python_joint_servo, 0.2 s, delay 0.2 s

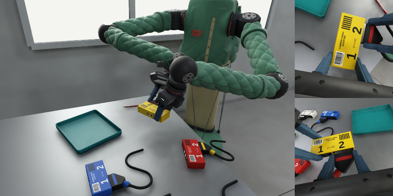R joints 87 24 -96 104 -146 86 96, 872 24 110, 76 -14 -63, -18 -98 -1, 46. L joints 68 24 -53 75 -101 98 -58, 935 86 104, -7 -34 -94, -98 20 0, 54. Torso joints 638. Camera 1555 358 524, -78 -43 -46, -49 87 2
right.servo_j([1.516, 0.421, -1.671, 1.812, -2.551, 1.508, 1.669])
right.gripper.move(0.046)
left.servo_j([1.181, 0.417, -0.930, 1.309, -1.761, 1.717, -1.011])
left.gripper.move(0.054)
torso.move(0.638)

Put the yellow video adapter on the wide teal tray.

right.servo_j([1.514, 0.420, -1.673, 1.788, -2.563, 1.490, 1.658])
right.gripper.move(0.036)
left.servo_j([1.191, 0.410, -0.941, 1.292, -1.733, 1.754, -1.101])
left.gripper.move(0.045)
